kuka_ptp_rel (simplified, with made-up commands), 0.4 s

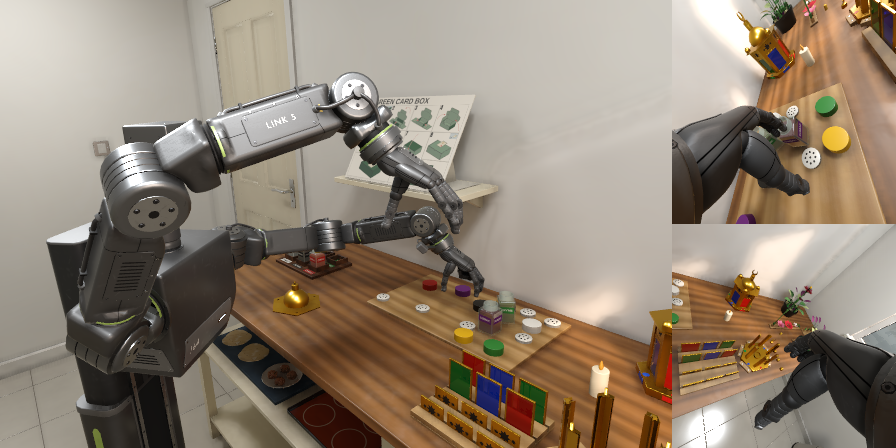R joints 151 15 -130 66 126 -73 36, 568 -107 1299, 0 0 -100, 100 0 0, 81, tips 13 -10 103, 18 89 104, 3 90 105, -11 90 102, -24 88 86. L joints 76 52 -60 72 71 -69 7, 652 352 980, -1 0 -100, -99 17 1, 70, tips 12 2 105, 20 -80 105, 5 -81 105, -9 -34 55, -18 -33 50. Torso joints 671. Base. Camera 597 -741 1491, -23 93 -29, 97 22 -5

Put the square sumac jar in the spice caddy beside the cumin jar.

R: PTP_REL {A1 0.16, A2 0.02, A3 0.02, A4 0.18, A5 0.00, A6 -0.01, A7 0.11}
L: PTP_REL {A1 5.18, A2 -14.64, A3 1.06, A4 -27.90, A5 0.58, A6 3.58, A7 -14.54}
L: GRIP(69.9)
